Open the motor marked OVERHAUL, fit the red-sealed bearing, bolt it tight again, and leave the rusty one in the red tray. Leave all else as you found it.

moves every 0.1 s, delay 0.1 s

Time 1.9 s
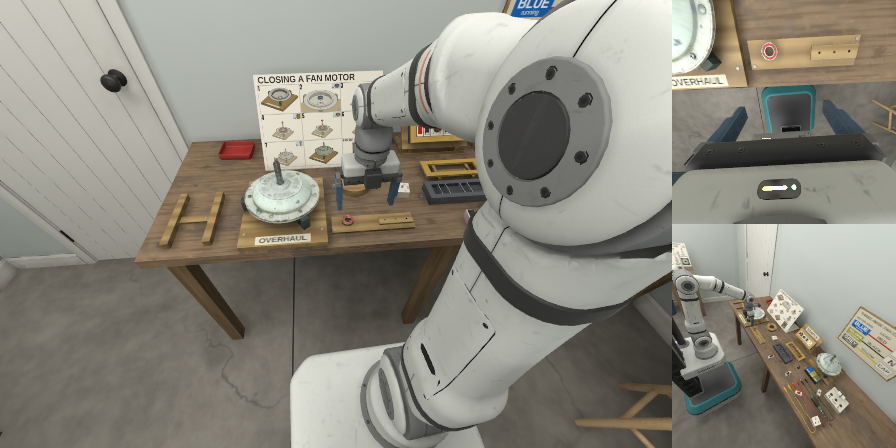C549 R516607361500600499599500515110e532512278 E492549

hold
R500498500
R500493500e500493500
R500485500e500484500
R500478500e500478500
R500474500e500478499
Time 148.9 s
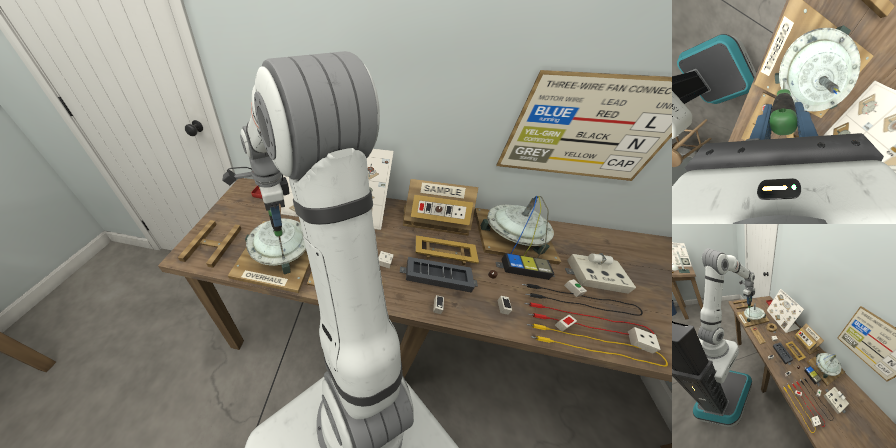C542 R457620387500600500463500593031e496521312 E465543

R500500499500561501500
R500500499499561500500
R499500499499561500500
R498500500499562500500
R499499500500562501500
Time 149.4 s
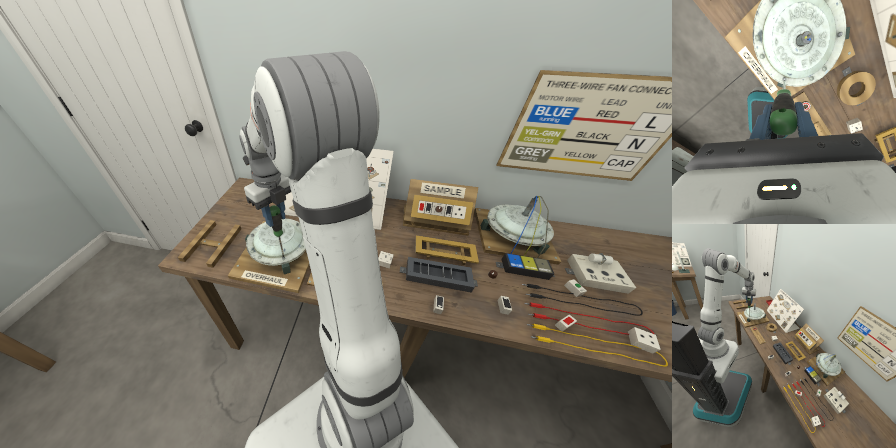C542 R456621386500600500576500565031e496521312 E465543

R499500500500561501500
R499500500500561500500
R499500501500561500500
R499499501500561500500
R500499501500561501500
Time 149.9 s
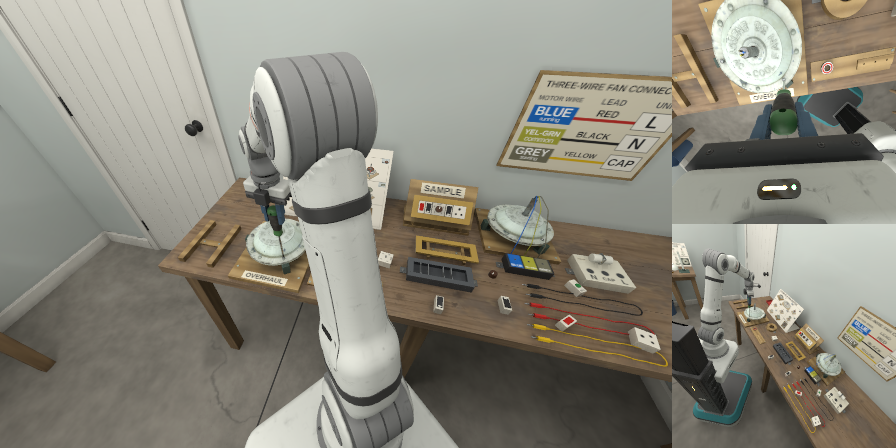C542 R456621386500600500592500460031e495521312 E465543

R500500501500561501500
R500500501500561501500
R500500501500557500500
R500504500500537500500
R500508500500510500500
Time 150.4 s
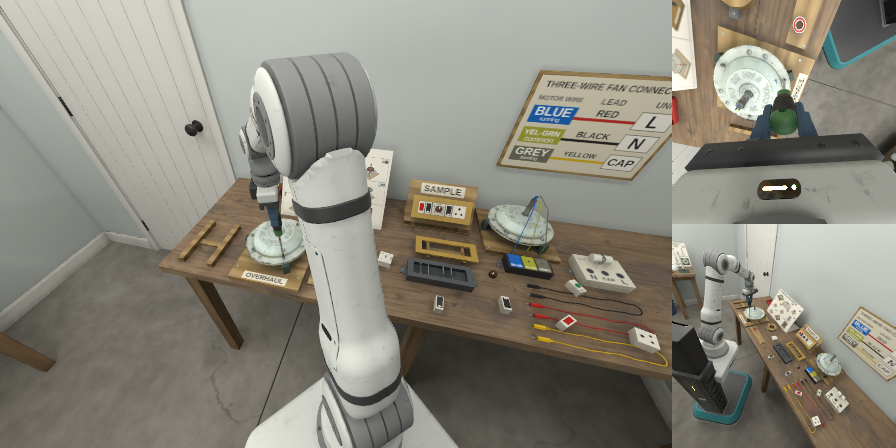C542 R456621387500600500510500400031e495521313 E465543

R500506499500477500500
R500505499500452500500
R500504499499441499500
R500504499500438499500
R501504498500438499500
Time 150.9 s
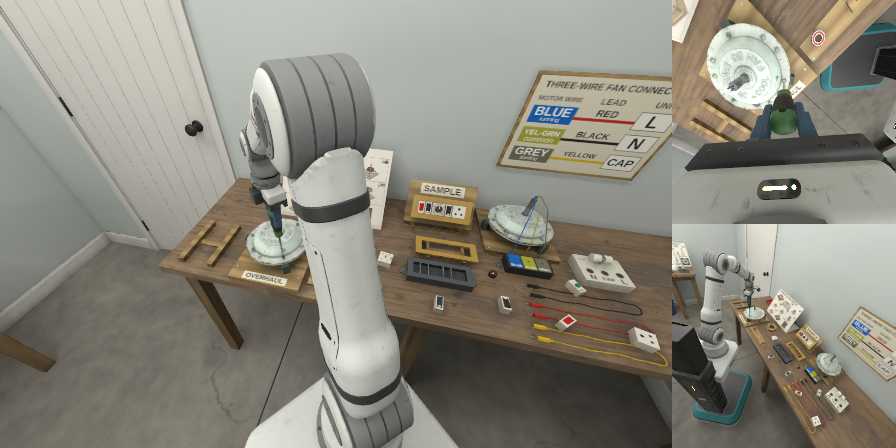C542 R455622387500600500566500425031e495522313 E465543

R501504498500438500500
R501504499499438499500
R501504499500438499500
R501504499500437499500
R502504499500437500500
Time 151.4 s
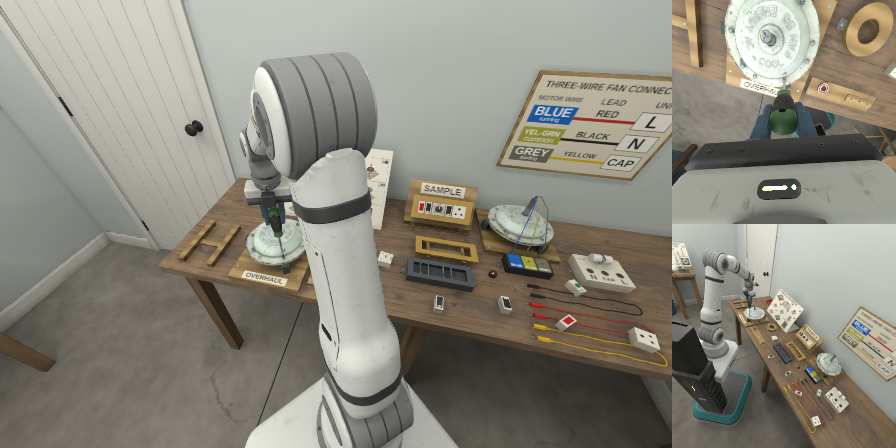C542 R456622386500600501596500527031e495521313 E465543

R501504500499438499500
R501504500499438499500
R501504500500438499500
R501504500500438500500
R501504500500438499500
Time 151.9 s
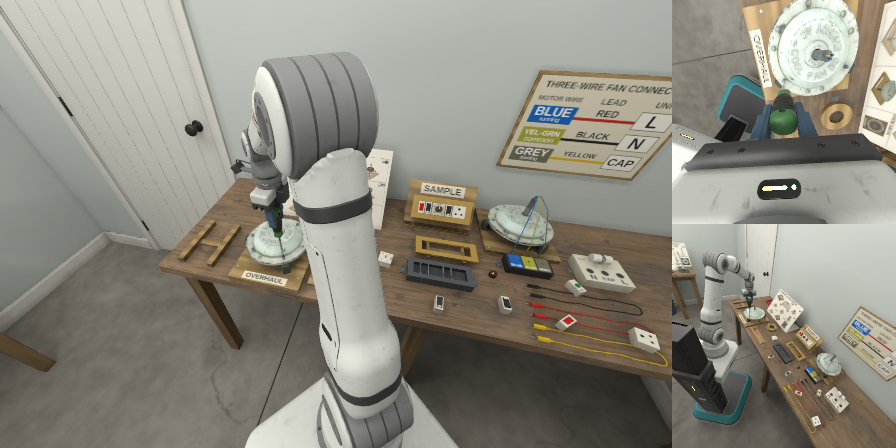C542 R457622387500600501517499598031e495521313 E465543

R500504501500437499500
R500504501500437499500
R500504501499438499500
R500504500500438499500
R499504500500438499500
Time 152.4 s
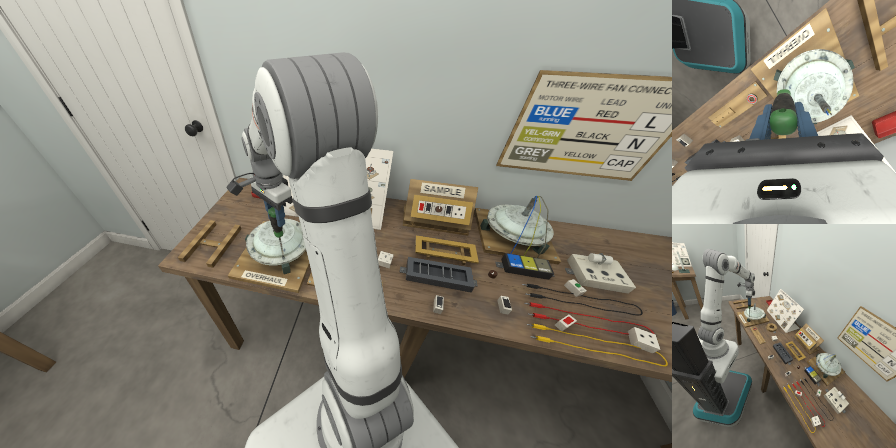C542 R457622387500600501426499567031e495521313 E465543

R499504500500438499500
R499504500499442499500
R500504500499462500500
hold
hold
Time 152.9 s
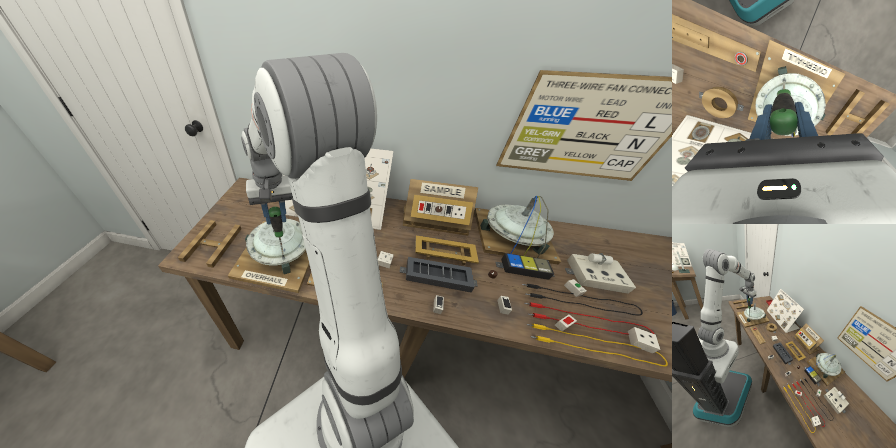C542 R456622388500600501403500476031e495522313 E465543

R500504499500499499500
hold
hold
R500499500499499500500
R500494500499503500500
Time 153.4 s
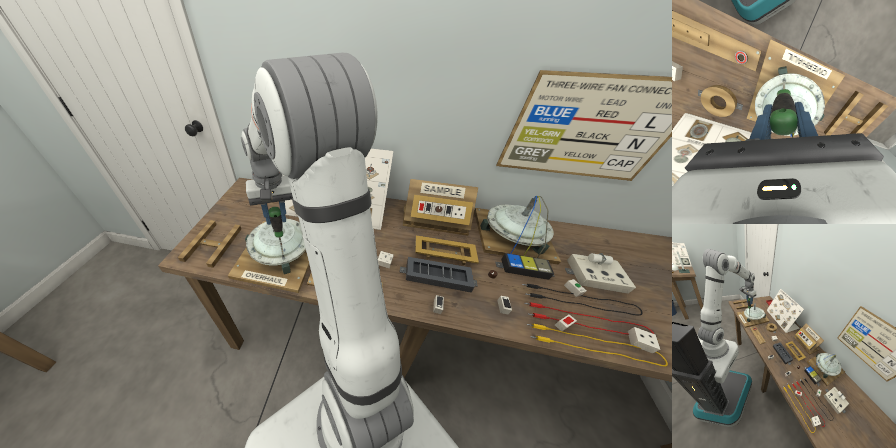C542 R456622387500600501404500473031e495521313 E465543

R501493499499524500500
R501496499500548500500
R501499499500559500500
R500500499499561500500
R501500499499561500500
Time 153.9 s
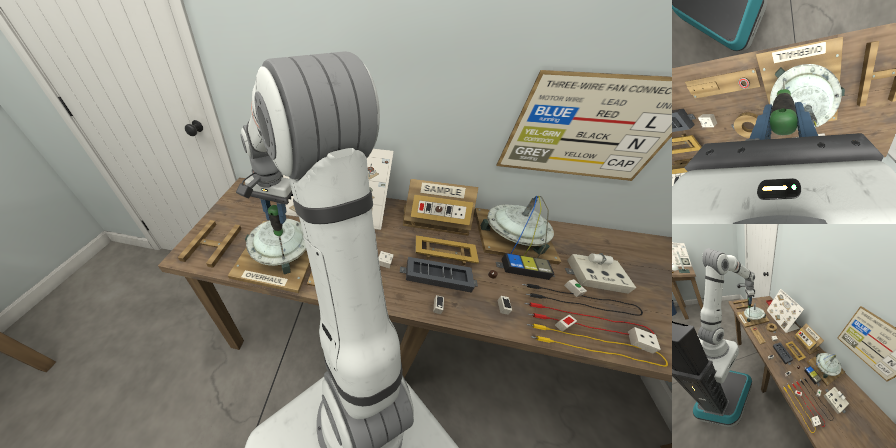C542 R457620387500600500408500540031e496521312 E465543

R501500499500561500500
R500500499500561500500
R499499498500561500500
R499500499500561500500
R500500499500561500500
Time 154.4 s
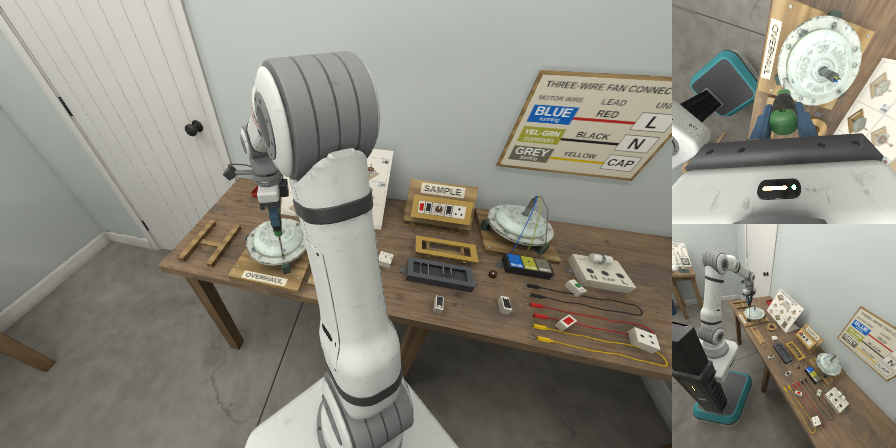C542 R457620386500600500496500600031e496521312 E465543

R500500499499561501500
R499500499499561501500
R499500500500561500500
R498500500500561500500
R499499500500561501500
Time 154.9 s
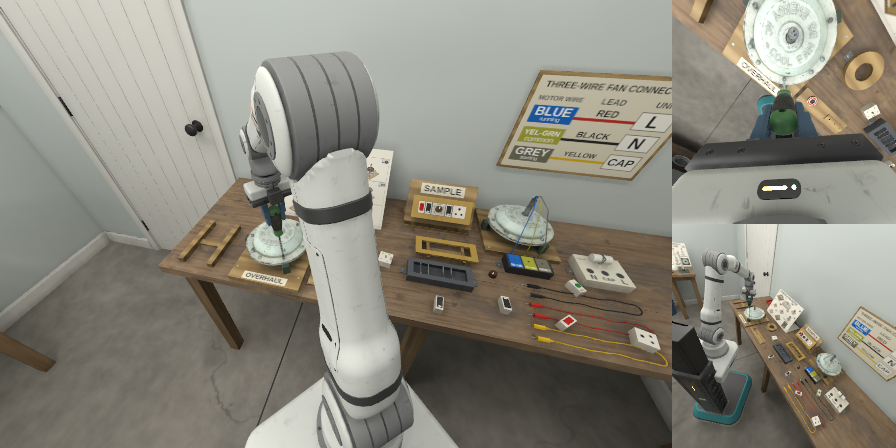C542 R456620386501600500588500547031e496521312 E465543

R499499500500561501500
R499500500499562500500
R499500501499562500500
R500500502500561500500
R500499501500561500500
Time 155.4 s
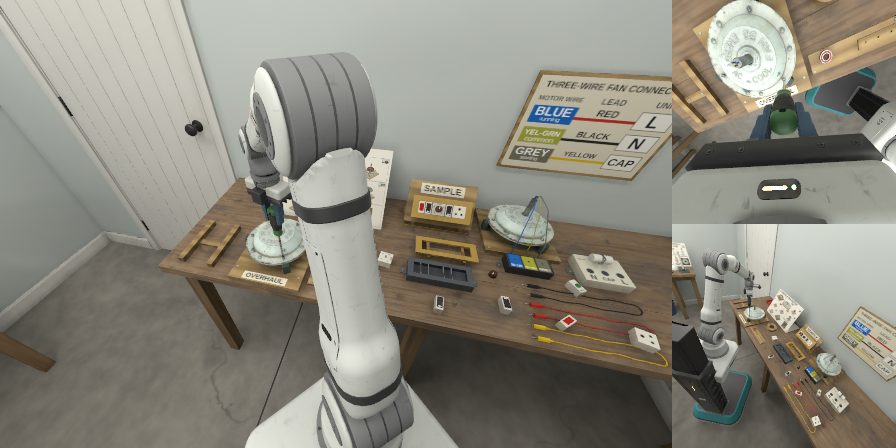C542 R456620386500600499580500440031e495521312 E465543

R500500501500561501500
R500501501500557501500
R501504500500536500500
R500507500500510500500
R500506499500478500500
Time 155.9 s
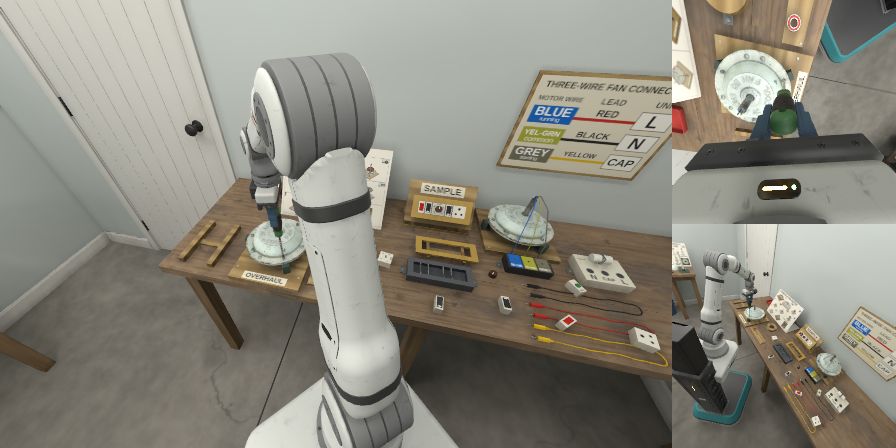C542 R456621387500600500506500400031e495521313 E465543

R500505498500452499500
R500504498500440499500
R500504499500438499500
R501504499499438499500
R501504499500438499500
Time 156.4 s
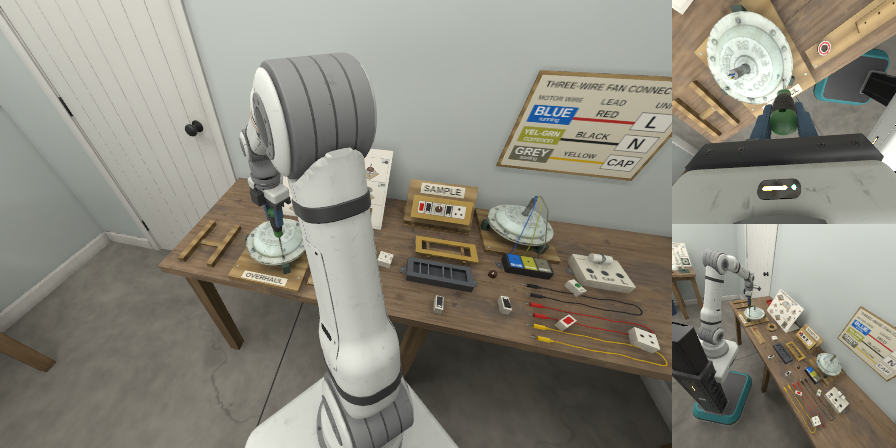C542 R456622387500600501581501442031e495521313 E465543

R501504498500438499500
R501504499500438499500
R501504499499438499500
R501504500499438499500
R502504499500438500500
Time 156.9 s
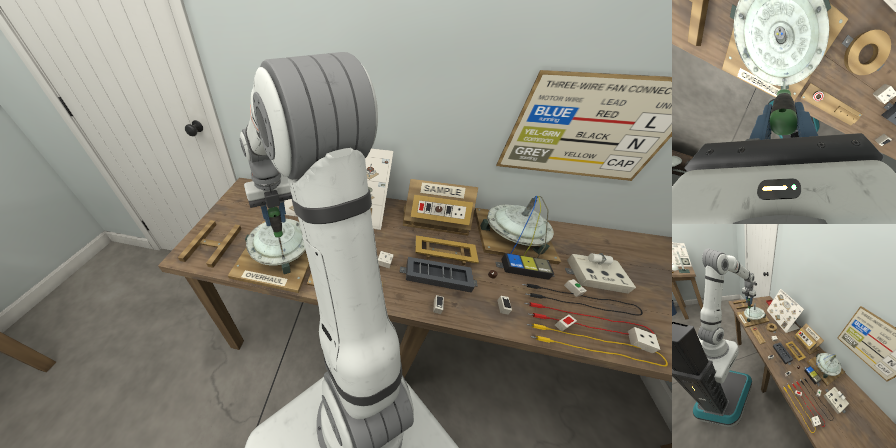C542 R456622386500600501588500548031e495521313 E465543

R502504500500437500500
R501504500500437499500
R500504500500438499500
R500504500500438499500
R501504501500438499500
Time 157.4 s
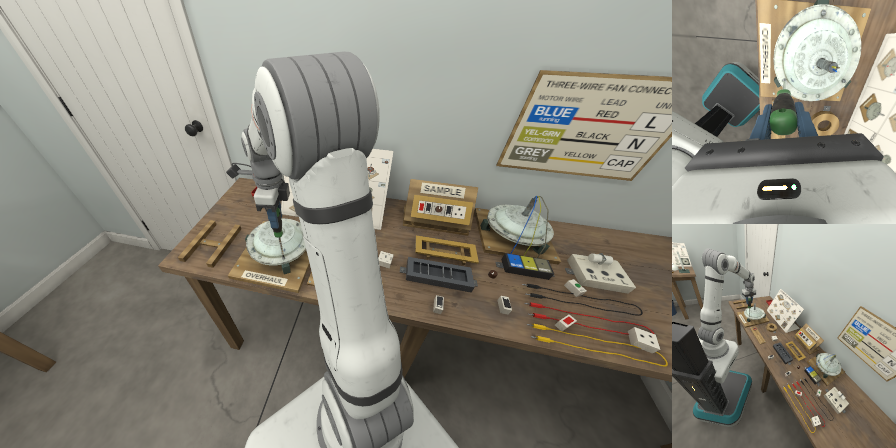C542 R457622387500600501495499600031e496521312 E465543

R500504501499438499500
R500504501500438499500
R500504500500437499500
R499504500500437499500
R499504500500438499500
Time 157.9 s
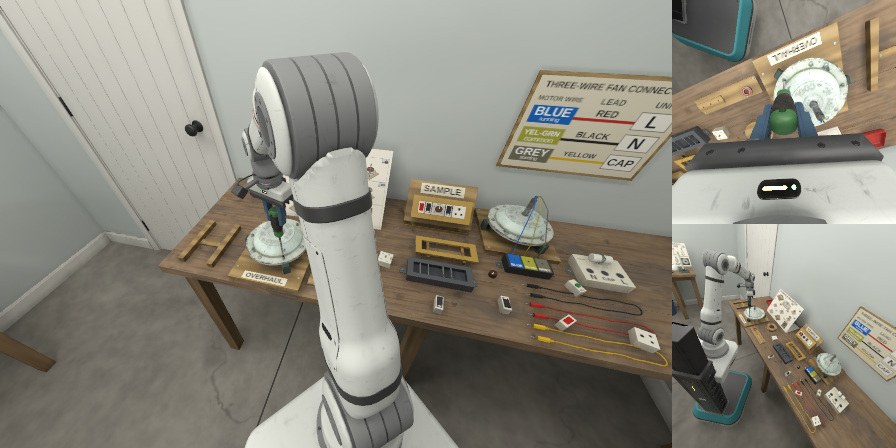C542 R457622387500600501408499538031e495521313 E465543

R499504500500442499500
R500504500500463500500
R500504500499485500500
hold
hold
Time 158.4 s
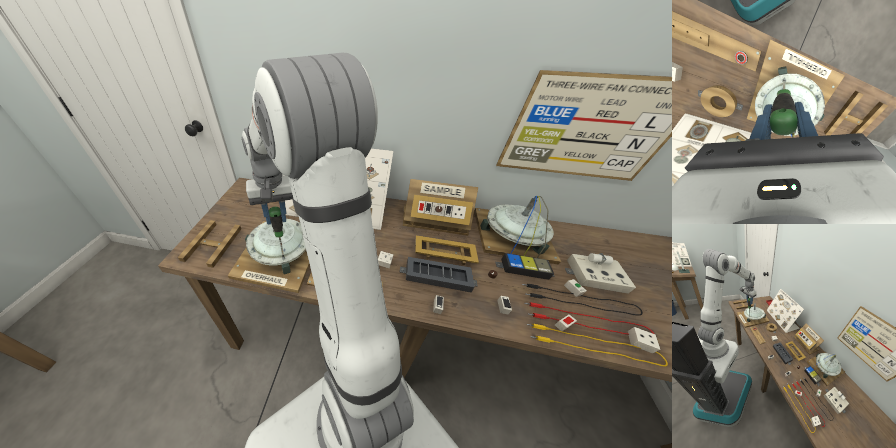C542 R456622388499600501404500473031e495521313 E465543

R500496499
R501488499500502500500
R504481499500512500500
R510480499500525500500
R527487499499538500500
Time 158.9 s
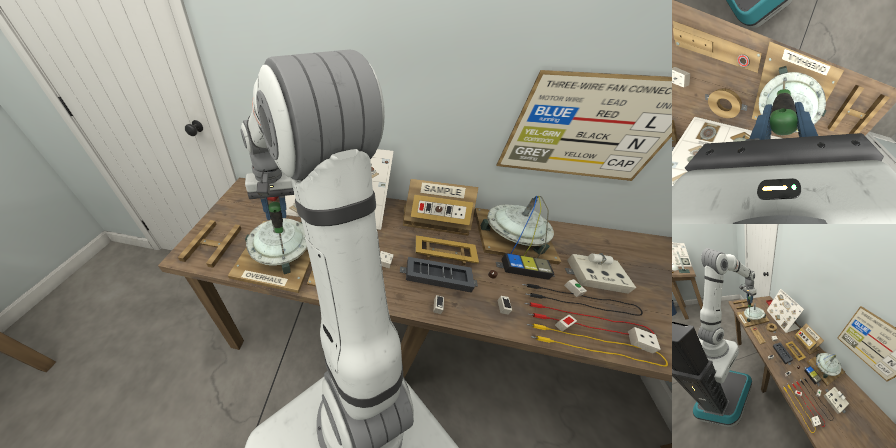C542 R457617387500600501402500480031e497521311 E465543

R545494498499547500500
R556498497499551500500
R558499496500552500500
R557500497500552499500
R558500497500552499500
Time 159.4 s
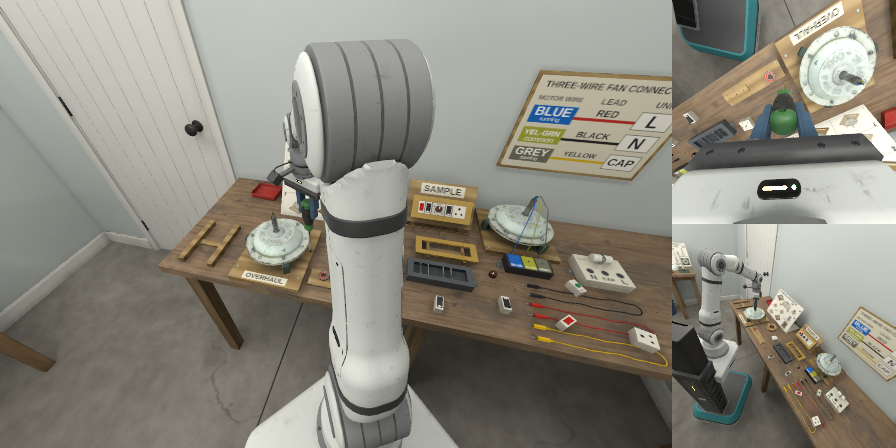C542 R483614386499600500426499567031e505518305 E465543

R559503498500552497500
R559509498500550494500
R555524502500542486500
R548538505499533479500
R536546506498523478500
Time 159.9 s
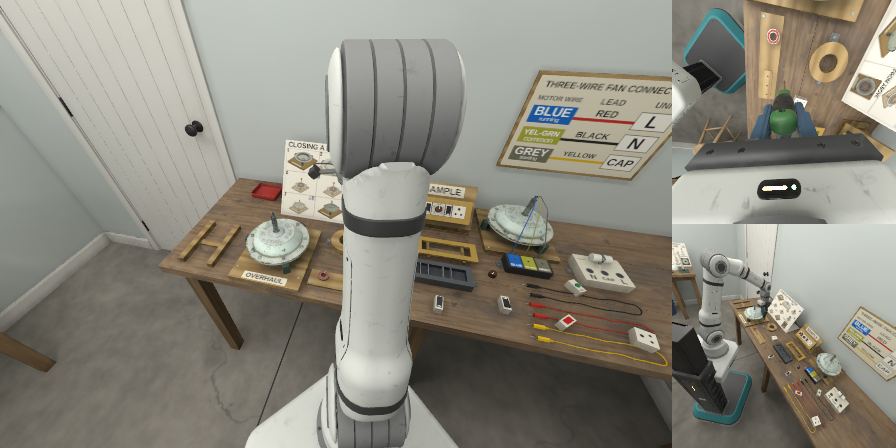C542 R512621387513599498503502600031e511517305 E465543

R526545505498514482500
R515538502499506489500
R507528500500502496500
R502515499
hold
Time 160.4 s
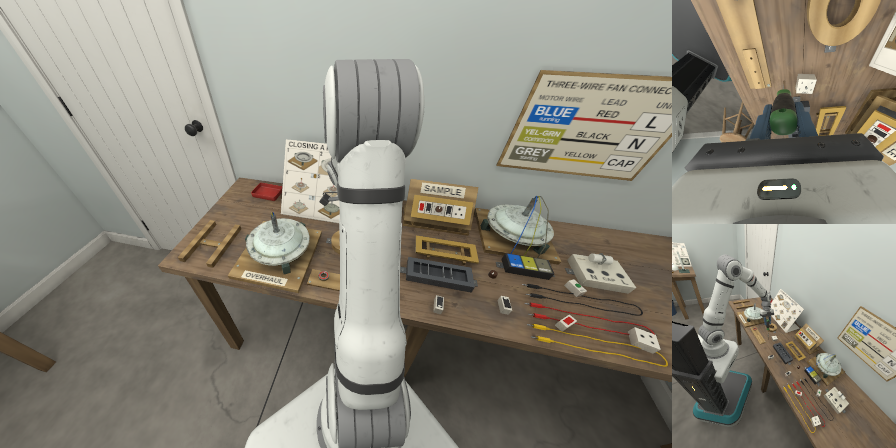C542 R523639389533594492522500597031e509524322 E465543

hold
hold
R495504501500500501508
R489508503501500502500
R484511504501500503500
R481513505501500506500
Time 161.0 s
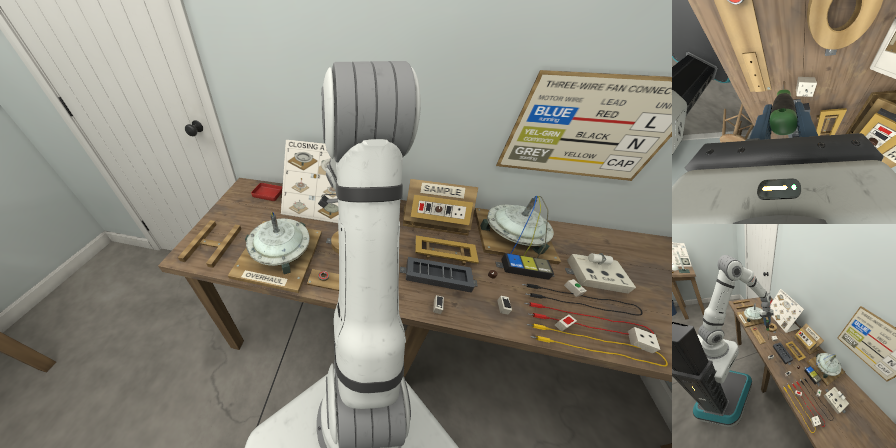C542 R521642389533594493522500597032e508525324 E465543

R481514505501500506500
R479515505502500507500
R478517506502500507500
R478519506502500507500
R479521506502500507500
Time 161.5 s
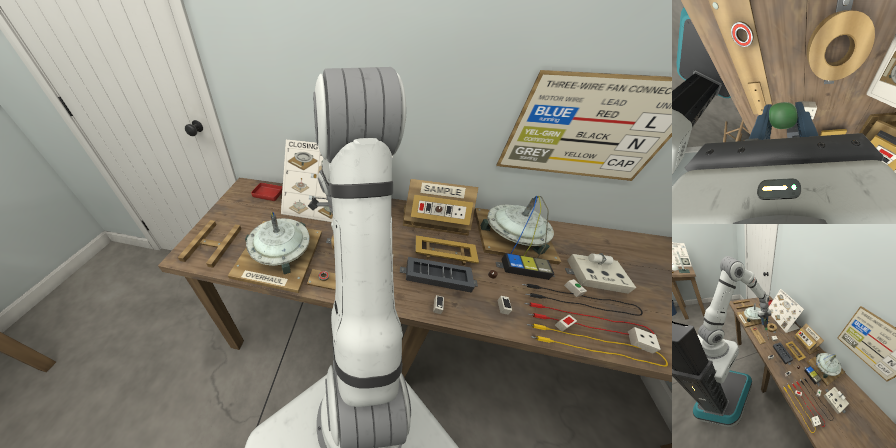C542 R510649392523597495522500597032e506527328 E465543

R481523505502500507500
R483524504502500507500
R484524504502500507500
R486524503501500507500
R489524503501500507500
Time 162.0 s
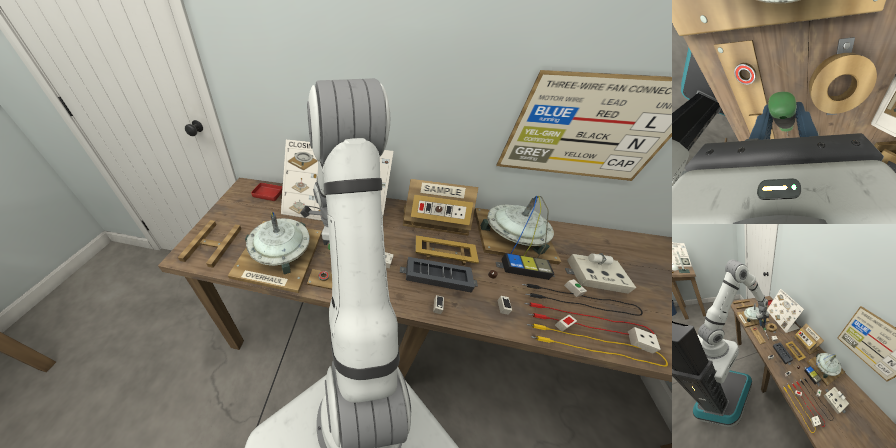C542 R501660394513599497522500597032e503532336 E465543

R492522502502500506500
R493520501502500505500
R495517501501500505500
R496515501501500504500
R498509501
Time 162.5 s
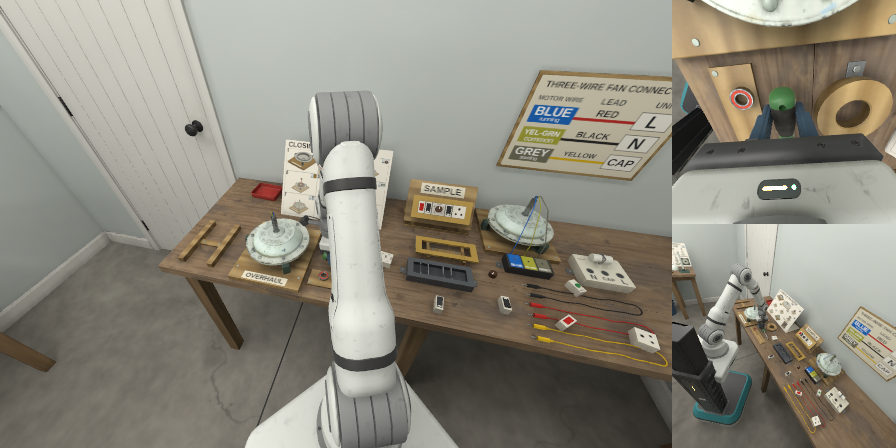C542 R495673395503600499522500597032e503537343 E465543

hold
R500500500500500501500
hold
hold
hold
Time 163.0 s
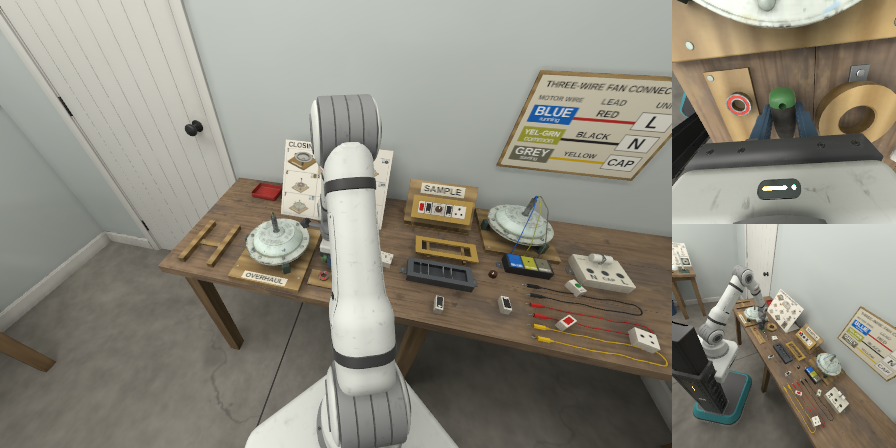C542 R495675395501600500522500597032e503539344 E465543

R500502499
R500505499
R500506500
R500506500
R500506500
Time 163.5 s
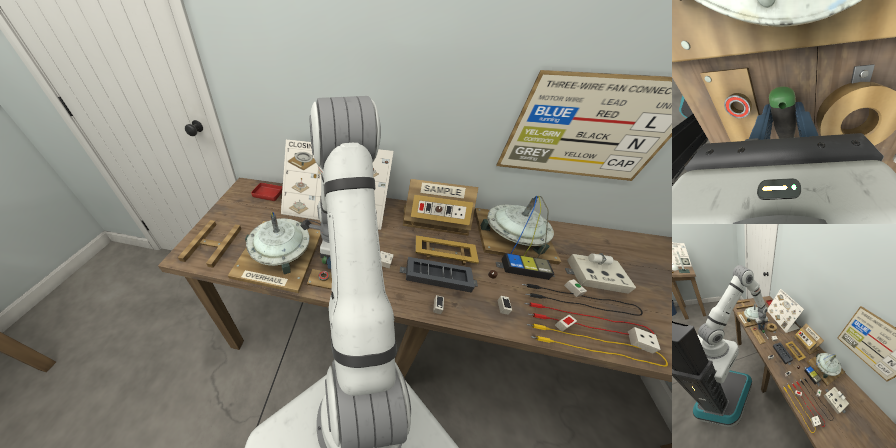C542 R495677395501600500522500597032e503539345 E465543

R500505500
R500499500500500500500
hold
R500499500
hold
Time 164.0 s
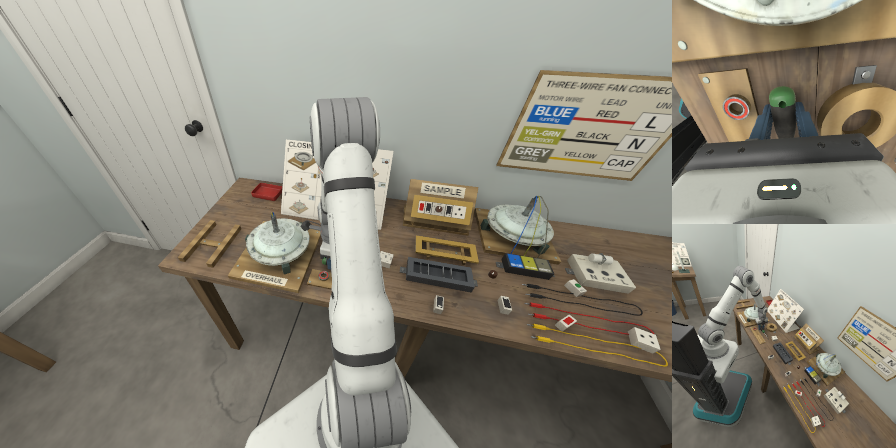C542 R495678395501600500522500597032e503540346 E465543

hold
hold
R500499500500500500512
hold
hold
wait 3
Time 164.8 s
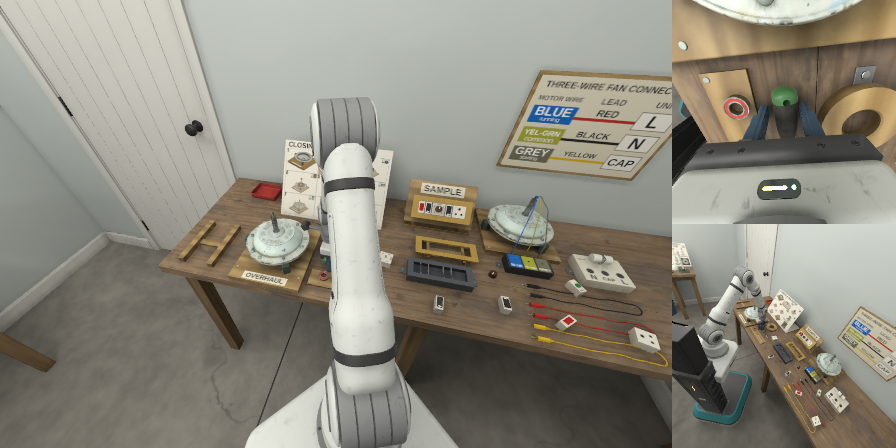C542 R495678395501600500522500597043e503540346 E465543

hold
R500487500500494501488
R498473503500487501476
R491461510500478500500
R483458519500472499478
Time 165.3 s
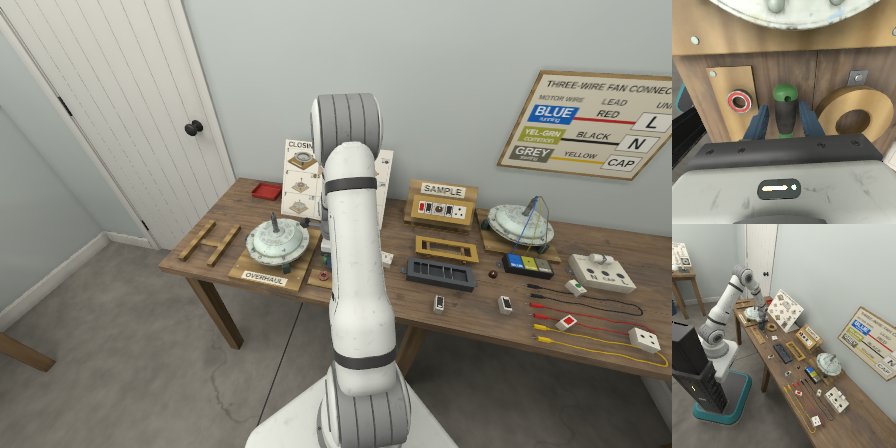C542 R494672396500600500514500599040e503537343 E465543

R473464529500469500500
R467474535500469500500
R463482539500468500500
R462487541500469500500
R463494540500470500500
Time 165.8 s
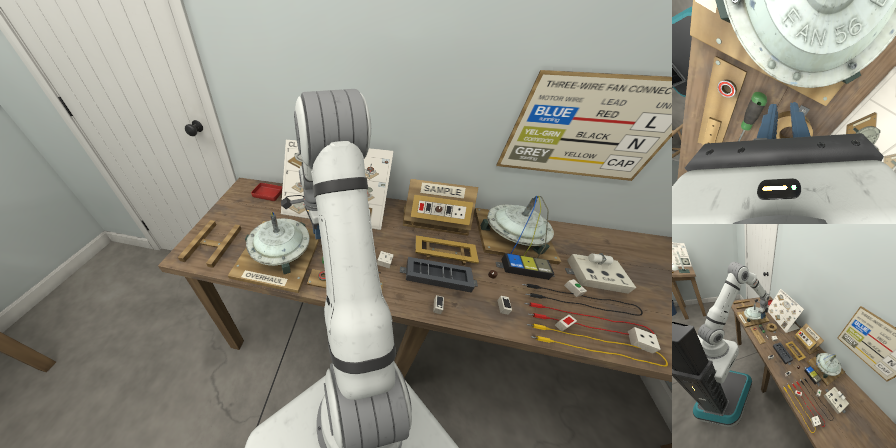C542 R480655410500600500459500591018e498537341 E465543

R466502537500473500500
R473507528501479501500
R482507519501486501500
R492504509501493501500
hold
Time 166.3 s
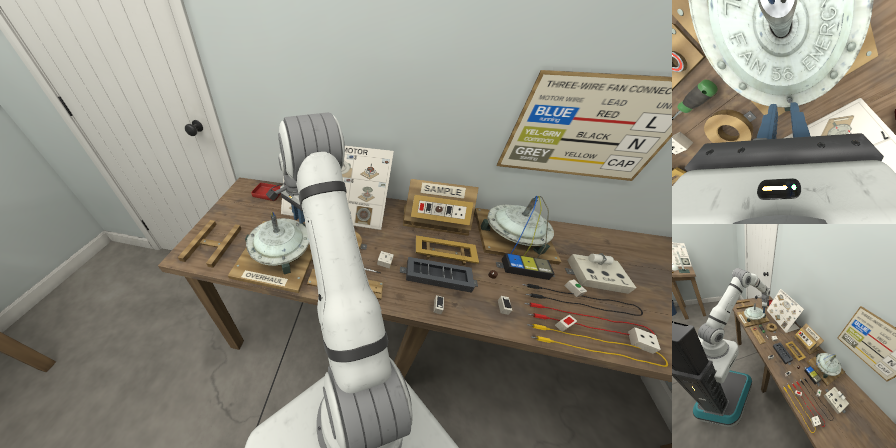C542 R464656427500600500424500566018e489548351 E465543

R500500500500500500500
hold
hold
hold
R500502500
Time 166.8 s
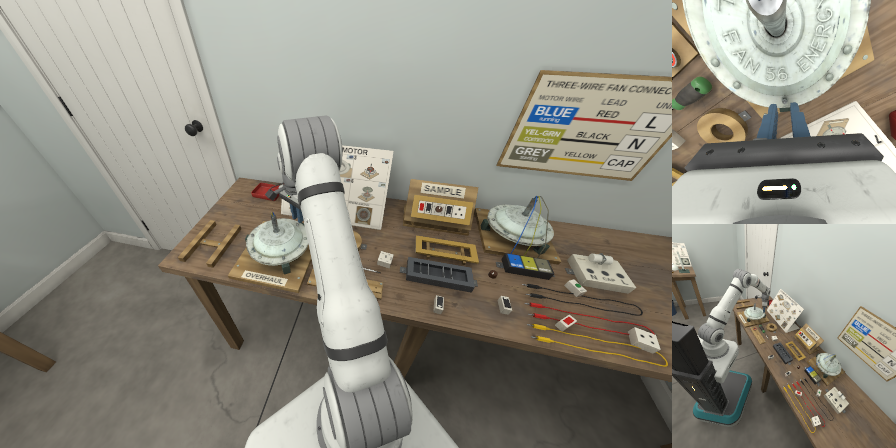C542 R463656427500600500423500564018e489549352 E465543

R500504500
R500506501
R500506501
R500505501
R500505500
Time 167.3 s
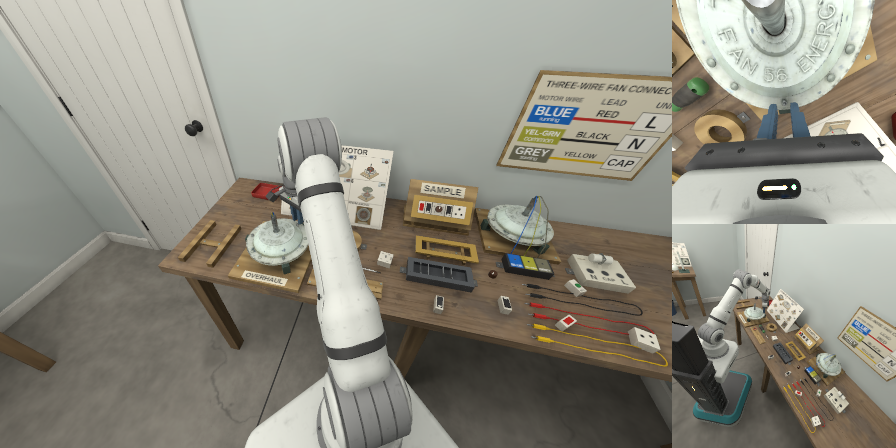C542 R463658428500600500423500564018e489550353 E465543

R500505500
R500506501
R499506501
R500506500
R500505500
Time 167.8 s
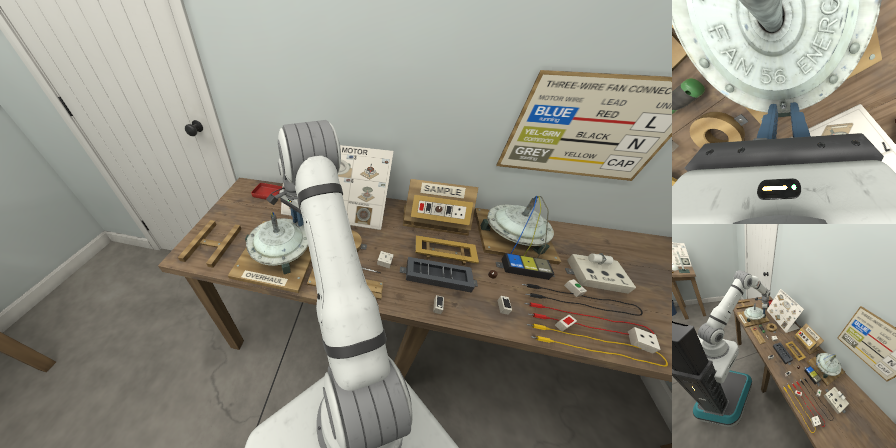C542 R463661428500600500423500564018e488552354 E465543

R500505500
R500500500
hold
hold
hold
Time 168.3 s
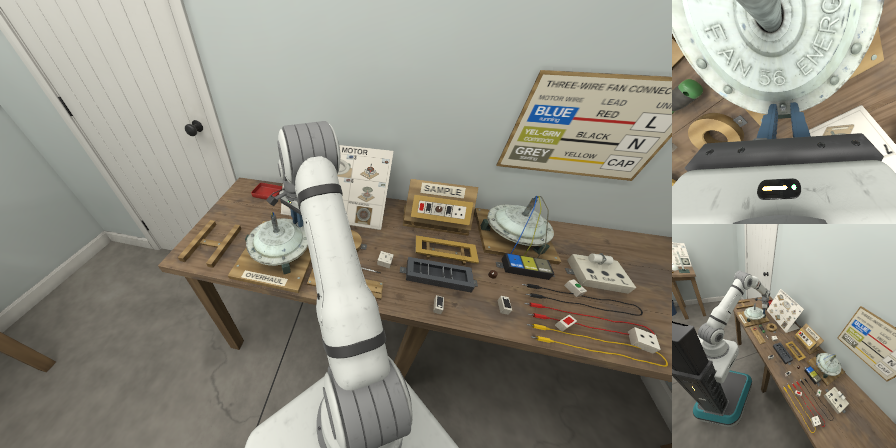C542 R463662428500600500423500564018e488552355 E465543

hold
hold
R501499500
R501498500501500500482
hold
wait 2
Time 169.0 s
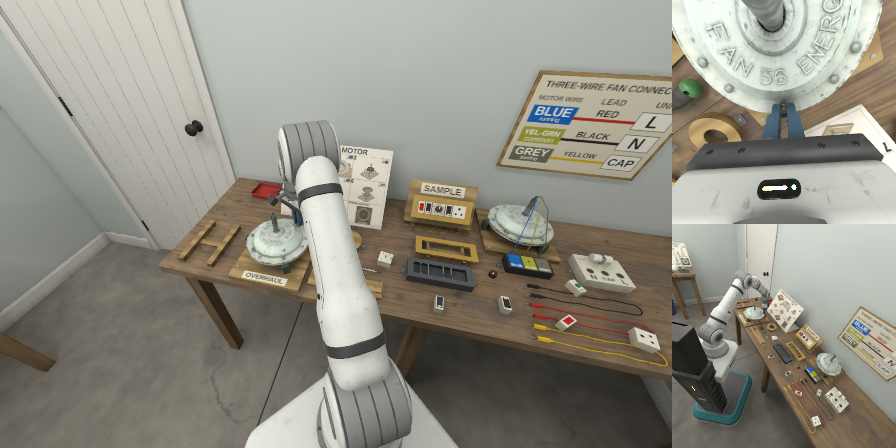C542 R463662428500600501423500564008e488552354 E465543

hold
R500498500
R500496500
hold
hold
hold
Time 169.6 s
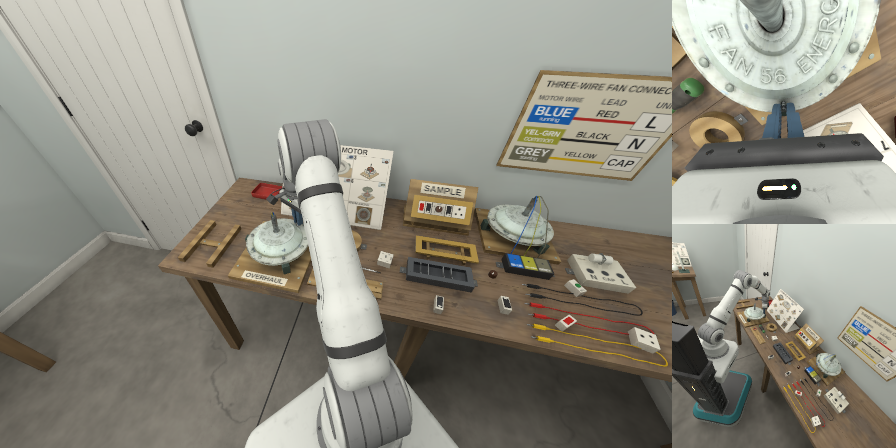C542 R463661428500600501423500564008e488551354 E465543

R504489495500513500500
R510479488500527500500
R523481474500539501500
R534491461499547501500
R540497455499551500500
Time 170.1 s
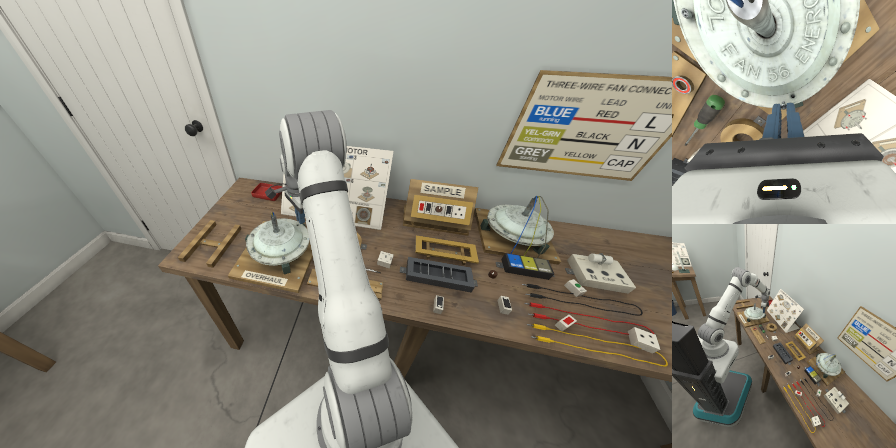C542 R468655423500600501449499586008e492545349 E465543

R540500454499552500500
R539503455499552500500
R538506456499552500500
R537507457499552500500
R537508457499553500500
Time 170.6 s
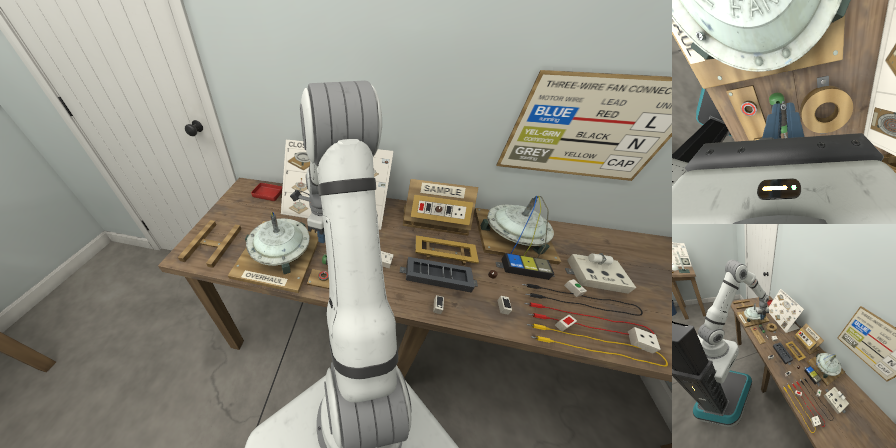C542 R487655402500600501532500595008e502531335 E465543

R537508457499553500500
R536510458499552500500
R532514461499550499500
R528519467499548499500
R519521477500538500500
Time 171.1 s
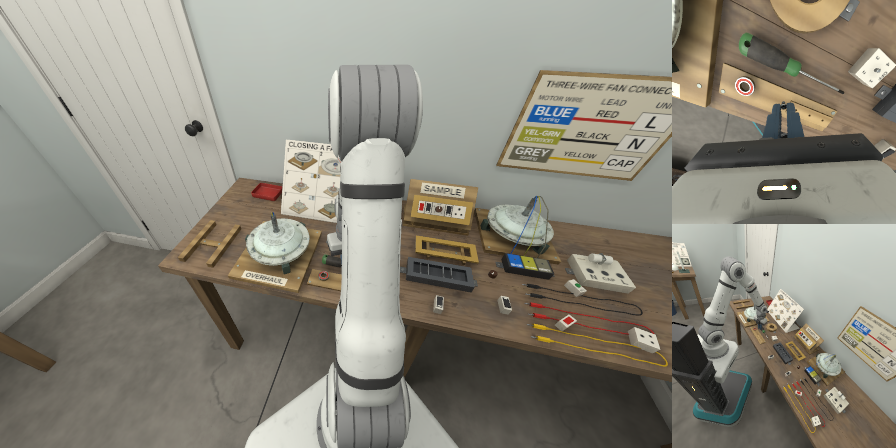C542 R508661378500600500598500519008e511526326 E465543

R511520487500526500500
R504512494500514500500
R501504499
hold
hold
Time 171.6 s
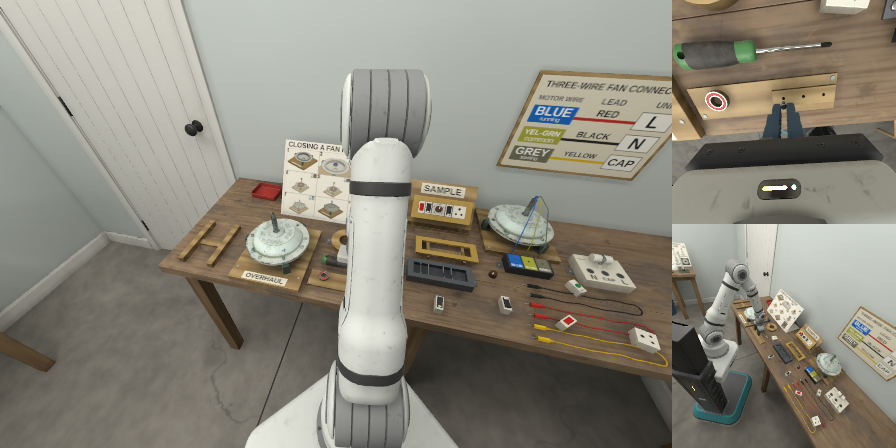C542 R514669372500600500597500477008e514527329 E465543

R500500500
R500502500
R500505500
R500506501500499500500
R500505500
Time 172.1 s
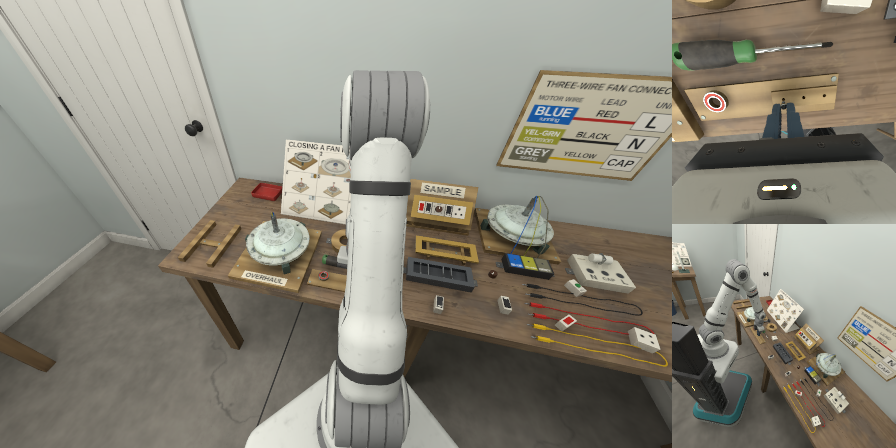C542 R514670372500600500597500477008e514528330 E465543

R501505500
R501506500
R500506500
R500506500
R500498500
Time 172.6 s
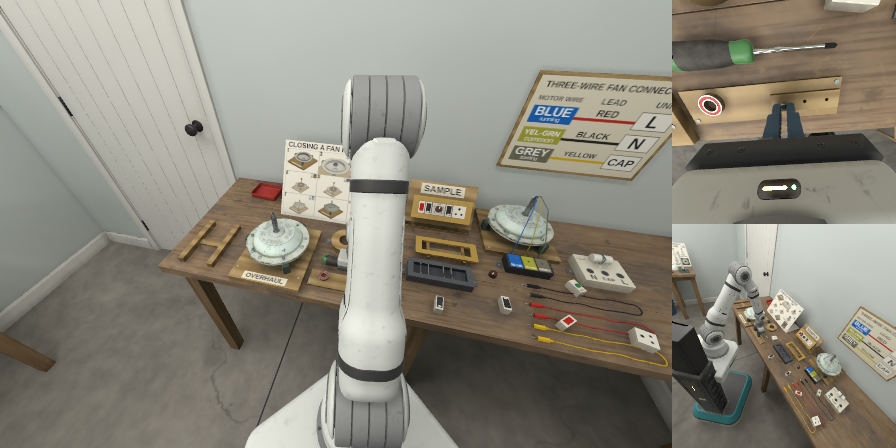C542 R514674372500600500598500478008e514530333 E465543

hold
hold
hold
hold
hold
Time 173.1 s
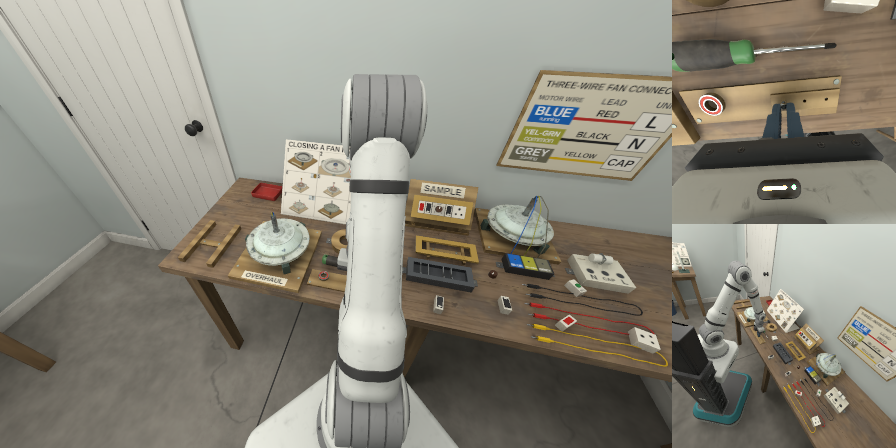C542 R514673372500600500598500478008e514529333 E465543

R500498500
R500497500
hold
hold
hold
R500501500
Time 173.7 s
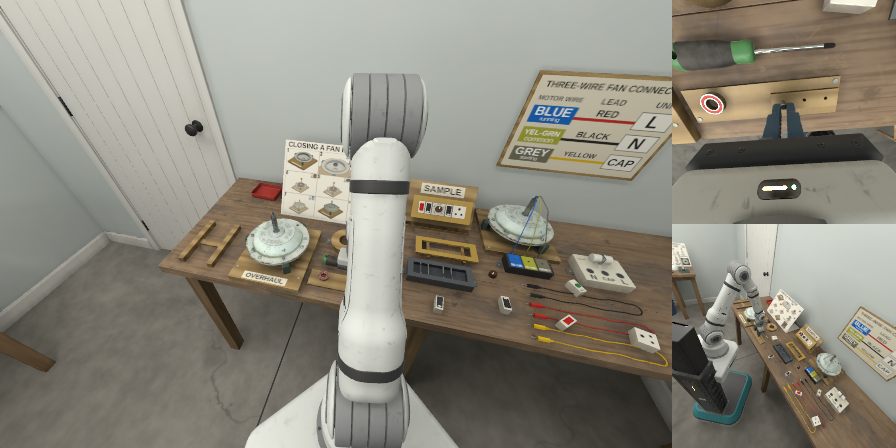C542 R514672372500600500598500478008e514529332 E465543

R500503500
R500505500
R500506500
R500506500
R500505500
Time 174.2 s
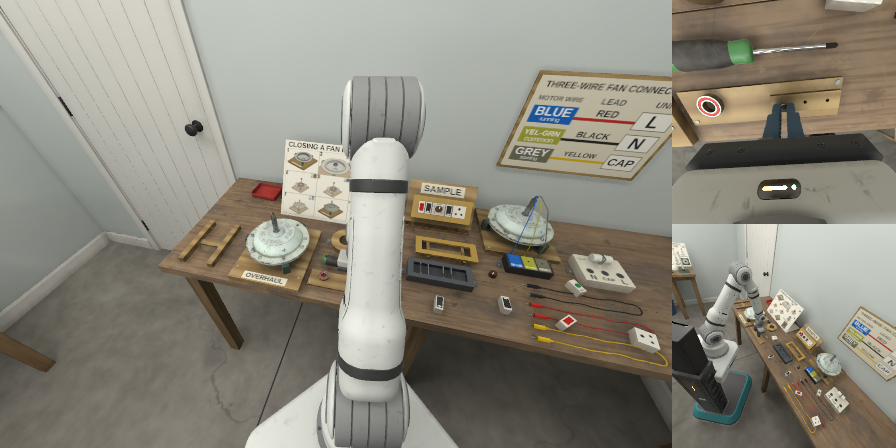C542 R514674372500600500598500478008e514530334 E465543

R500500500
hold
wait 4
R500500500500500500510
hold
hold
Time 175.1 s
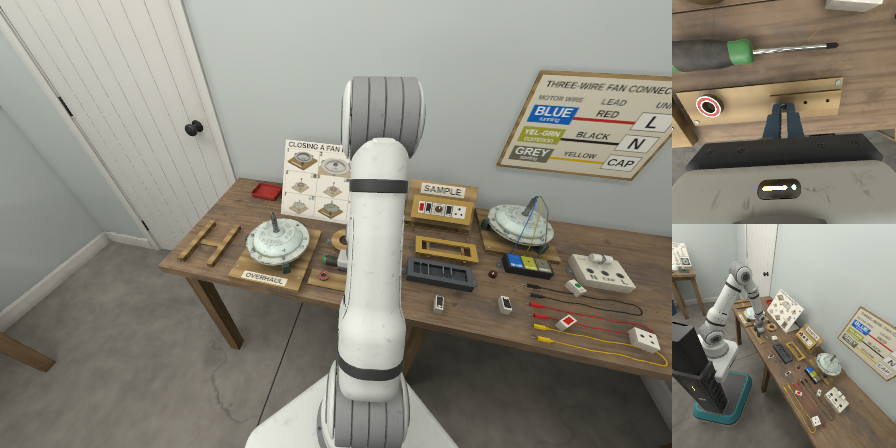C542 R514674372500600500598500478008e514530334 E465543

hold
hold
hold
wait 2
R496485501500498500500
R488471503500495500500
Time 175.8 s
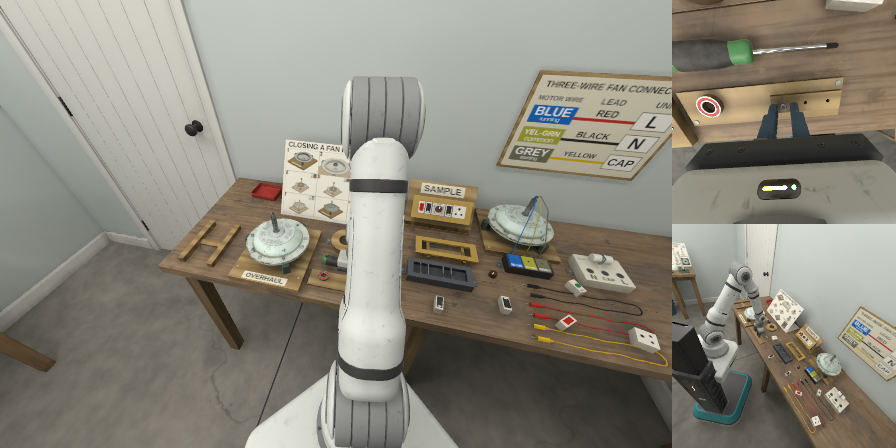C542 R514674372500600500598500478018e514530334 E465543

R470468508500490500500
R454473513500485500500
R444477515500483500500
R442479515500482500500
R440483516500482500500
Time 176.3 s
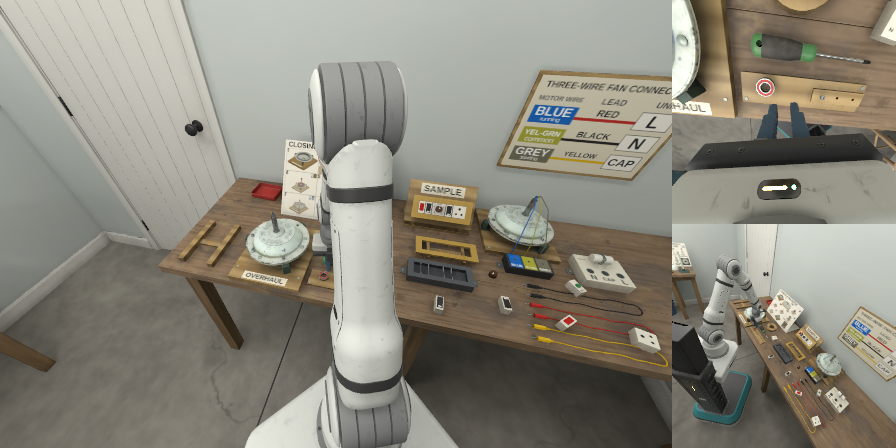C542 R493659377501600500600499501018e505525324 E465543

R439489517500483501500
R440496516500484501500
R443501515500485501500
R454504512500489500500
R468504508500492500500
